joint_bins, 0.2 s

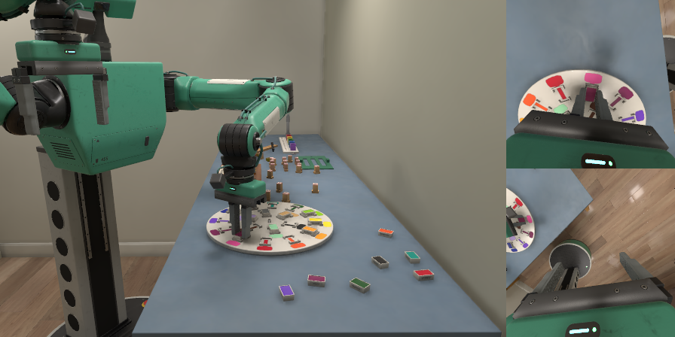R joints 147 66 -124 116 -63 98 -135, 451 -363 309, 0 0 -100, 0 -100 0, 110. L joints 90 8 -100 86 90 -80 -17, 572 -63 32, 0 0 -100, -100 8 0, 19. Torso joints 572. Base. Camera 1021 -722 387, -51 82 -25, 85 53 -1

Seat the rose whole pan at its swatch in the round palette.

128 128 128 128 128 128 128 255 127 129 128 128 128 129 127 68 128 128 128 128
